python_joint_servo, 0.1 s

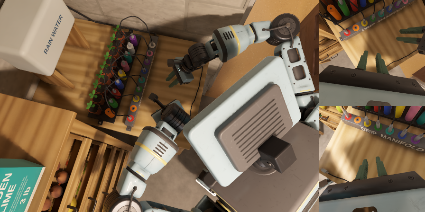R joints 142 37 -110 102 -73 45 -5, 569 -70 97, 25 51 -82, 90 -43 1, 24. L joints 152 29 -100 115 -87 76 72, 493 65 172, 42 -9 -90, -24 -97 -1, 24. Torso joints 352. Base. Camera 320 202 1030, 22 -16 -96, -73 -68 -5
right.servo_j([2.470, 0.639, -1.917, 1.774, -1.272, 0.786, -0.080])
right.gripper.move(0.024)
left.servo_j([2.656, 0.497, -1.742, 2.000, -1.520, 1.332, 1.258])
left.gripper.move(0.024)
torso.move(0.352)
base.move(0.000, 0.000, 0.000)

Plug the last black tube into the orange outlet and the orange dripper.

right.servo_j([2.481, 0.660, -1.904, 1.727, -1.159, 1.079, -0.376])
left.servo_j([2.595, 0.418, -1.688, 1.921, -1.295, 1.415, 1.026])
